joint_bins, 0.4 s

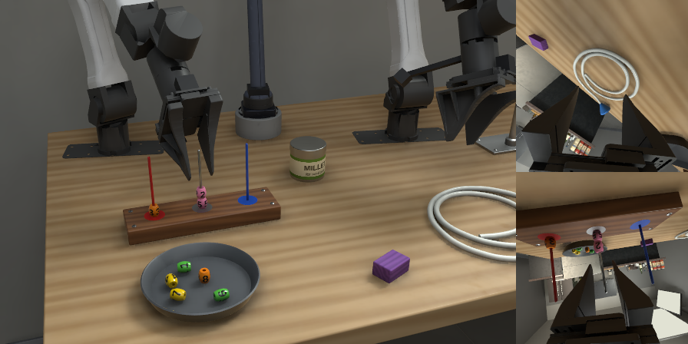R joints 34 -18 143 2 101 8, 357 -128 889, 76 29 -58, -36 93 0, 34. L joints -9 -25 131 42 85 35, 323 300 910, 54 -1 -84, -56 74 -37, 75. Camera 1150 -116 1277, -89 9 -45, 10 99 -1

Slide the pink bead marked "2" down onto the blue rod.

128 140 146 96 127 128 115 128 128 128 128 128 128 255
